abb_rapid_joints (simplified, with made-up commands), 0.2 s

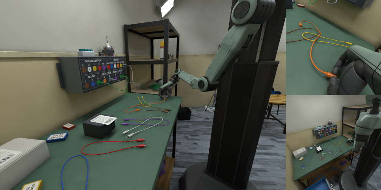R joints 120 24 78 39 -94 -53, -54 -531 812, 21 14 -97, 56 -83 1, 0, tips 22 41 128, 25 66 131, 8 54 76, -14 51 68. Torso joints 636. Base. Camera 868 90 1173, -69 -67 -28, -69 73 -3
MoveAbsJ [119.6,23.9,78.1,39.4,-94.3,-53.3], v10, fine, tool0;
g_MoveTo 0.0;
Set_thumb [22.0,41.3,128.2];
Set_index [24.9,65.7,130.8];
Set_middle [8.3,53.8,76.4];
Set_ring [-13.5,50.9,68.0];
Set_torso [636.2];
Set_base [0.0,0.0,0.0];

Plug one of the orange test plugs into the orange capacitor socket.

MoveAbsJ [120.9,25.3,74.0,39.4,-94.2,-57.9], v150, fine, tool0;
Set_thumb [23.2,46.9,126.1];
Set_index [25.9,60.2,127.9];
Set_middle [8.4,53.4,76.7];
Set_ring [-13.5,50.7,68.4];
Set_base [0.1,0.0,0.0];
